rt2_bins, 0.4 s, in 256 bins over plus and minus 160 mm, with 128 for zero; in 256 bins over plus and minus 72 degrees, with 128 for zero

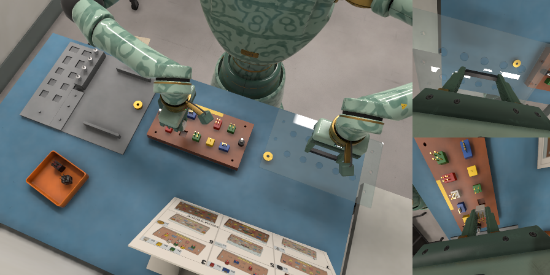R 495 -108 925, -1 -1 -100, 100 -8 -1, 19. L 468 267 937, 0 0 -100, -6 -100 0, 69. Base. Camera 811 74 1671, -37 -13 -92, -31 95 -1

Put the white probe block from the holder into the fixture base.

0 128 129 125 128 128 129 255 128 128 128 128 128 128 117 128 128 128
